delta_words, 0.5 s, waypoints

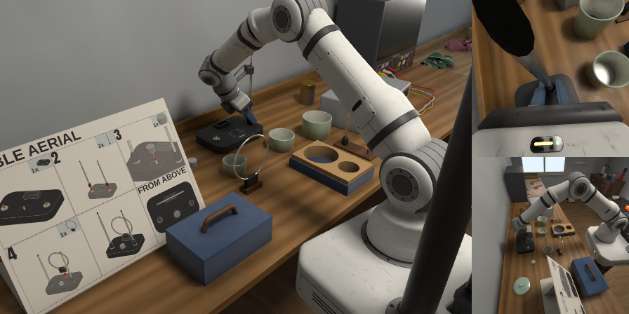R 46 600 1224, 49 82 30, 52 1 -86, 20. Camera 652, 0 52 85, 100 0 0

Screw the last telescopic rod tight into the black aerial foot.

R left 1 up 1 away 1 cw 1 tipleft 1 open 21
